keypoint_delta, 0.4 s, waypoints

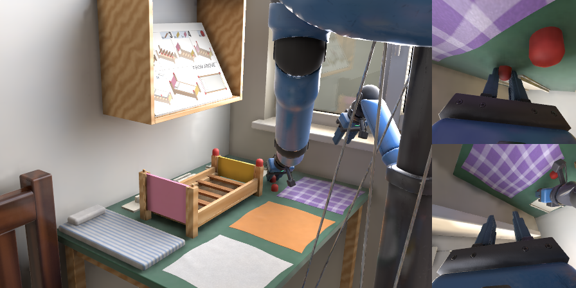R 465 446 1544, -16 82 55, -96 0 -28, 38. L 240 638 1656, -15 71 69, -98 0 -21, 25. Base. Camera 1399, 1 29 96, 100 -2 0

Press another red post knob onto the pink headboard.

R501501499498499502498499501 L502487493524501506476501495 B500500499
